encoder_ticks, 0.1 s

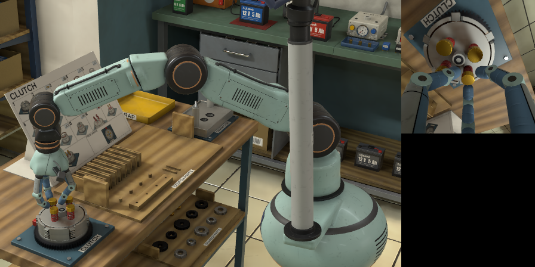R joints -37 51 55 -5 68 11, 518 399 108, 0 0 -100, 88 47 0, 27, tips 0 -22 147, 19 11 146, -19 11 147. Torso joints 293. Base. Camera -476 1502 1049, 41 -79 -46, -88 -47 3
1624,2634,2675,1997,2822,2173,27,0,-22,147,19,11,146,-19,11,147,293,0,0,2048

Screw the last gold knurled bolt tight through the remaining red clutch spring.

1623,2634,2675,1997,2821,2173,25,0,-19,147,17,10,146,-16,9,147,293,0,0,2048
